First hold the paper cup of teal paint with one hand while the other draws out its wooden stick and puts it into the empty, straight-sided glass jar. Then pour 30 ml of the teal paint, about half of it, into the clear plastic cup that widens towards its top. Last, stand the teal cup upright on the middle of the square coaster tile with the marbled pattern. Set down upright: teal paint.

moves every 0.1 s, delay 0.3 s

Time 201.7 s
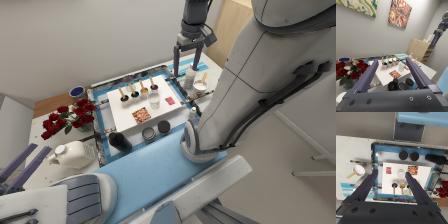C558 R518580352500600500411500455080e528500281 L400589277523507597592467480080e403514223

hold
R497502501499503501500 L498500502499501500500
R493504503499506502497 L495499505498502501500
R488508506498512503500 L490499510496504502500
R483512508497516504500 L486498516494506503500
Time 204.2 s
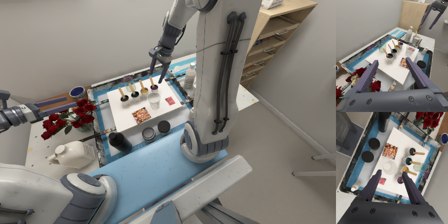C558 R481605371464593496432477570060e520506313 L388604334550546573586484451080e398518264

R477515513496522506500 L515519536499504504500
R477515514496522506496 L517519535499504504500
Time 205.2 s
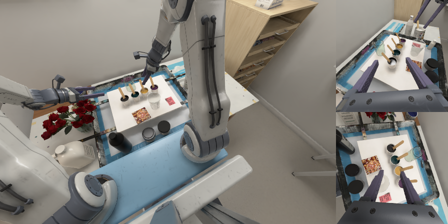C558 R462619383452587512495484599048e512513325 L403621364553553566580492441080e401530287

R478515514496522506500 L526521527501503503500
R479515514496523506500 L527521526501503503500
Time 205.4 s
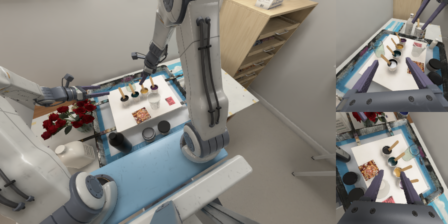C558 R458621385451586516509486599048e510514326 L407625369554554564579493439080e402532292

R479516514496523506500 L528522525501503502500
R479515514495522505496 L529522524500503502500
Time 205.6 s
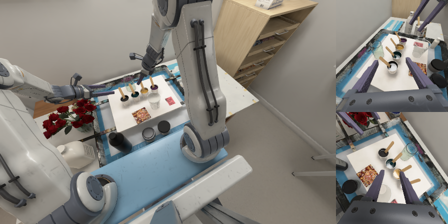C558 R454624388451585520522490597044e507516328 L412628374554555563578495438080e404535296

R479515514495522505500 L530522523500503502500
R479515514495522505500 L530521521501503502500
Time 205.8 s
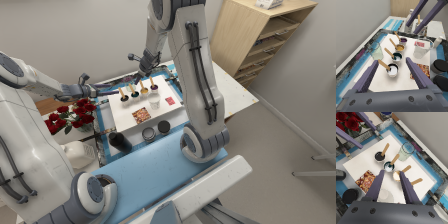C558 R450627390451583525536493593044e505518330 L417632379554556563577496436080e406538300

R480515514496522506500 L528520519501503502500
R480514513496521505497 L524518516
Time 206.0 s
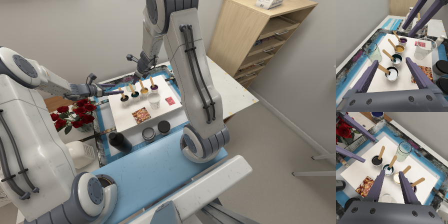C558 R447629392452583529548498588040e501521332 L422636383555557561576497435080e408542303

R483512511497518505500 L520514513501502501500
R487509509497515503500 L516511509
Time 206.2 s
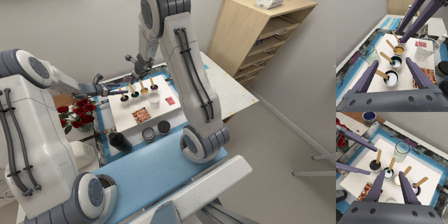C558 R443632395453582532559502580040e498523333 L427640387556557561575498433080e411545307

R492506506498509502500 L510507506
R496502503499505501500
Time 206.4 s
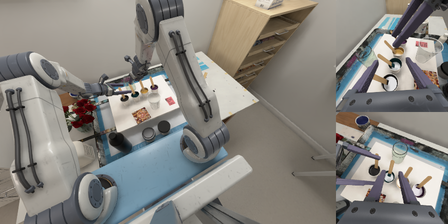C558 R440635397455582536569506572037e495526334 L431643389556557560574499432080e413548310

hold
R499500500
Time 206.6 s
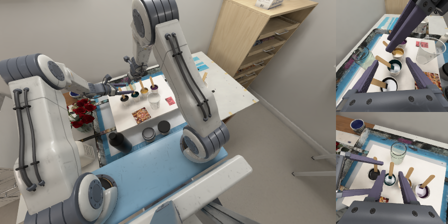C558 R438637398457582539575508566037e493528335 L434645391556557560573500432080e415550311

hold
hold
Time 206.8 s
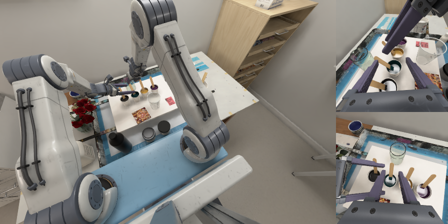C558 R437637399457582539576509564037e492529335 L434645391556557560573500432080e416551312

R498504500501499502500 L500509500499500501497
R497508502502498504500 L501519499498500502500
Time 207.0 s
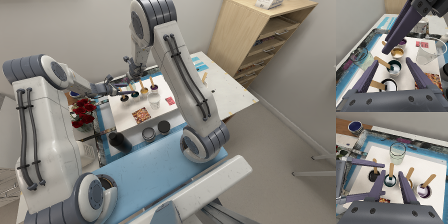C558 R437637399457581539576509564037e491529335 L434645391556557560573500432080e416551312

R496513505503498505500 L502531499497500503500
R494515507505498506500 L503537500496500504500
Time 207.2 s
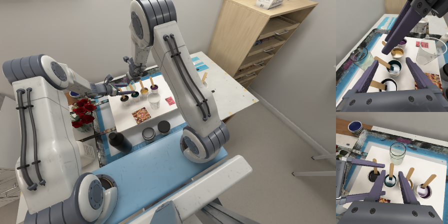C558 R437637399457581539576509564037e491529335 L434645391556557560573500432080e416551312

R493517508506498507500 L504537502
R493518509506498508500 L506534505498500502500
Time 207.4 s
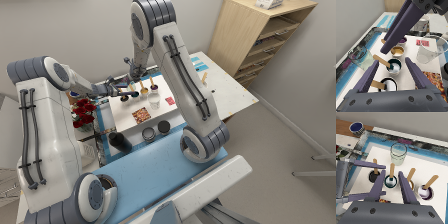C558 R436639399455580540575510565037e491530336 L435649391556559559573500432077e416552313

R493518509505498507500 L507528506
R493516508504499505500 L508523507499500501500
